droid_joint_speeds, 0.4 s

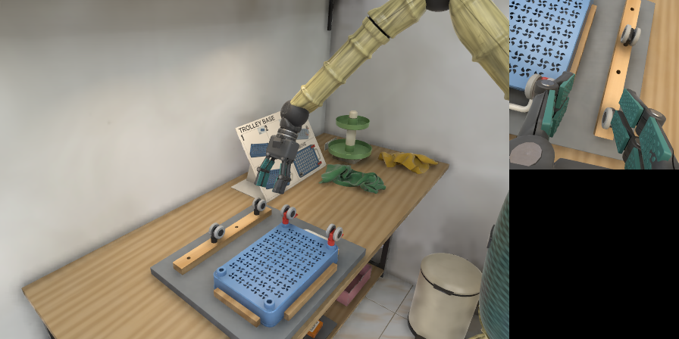R joints 139 0 13 99 36 -39 74, 768 15 175, 2 52 -85, 100 -5 -1, 58. Torso joints 555. Camera 219 773 691, 56 -70 -44, -79 -62 -2

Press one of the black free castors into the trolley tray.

[-0.33, 0.26, 0.10, -0.26, 0.05, -0.03, -0.23, 0.48, 0.000]
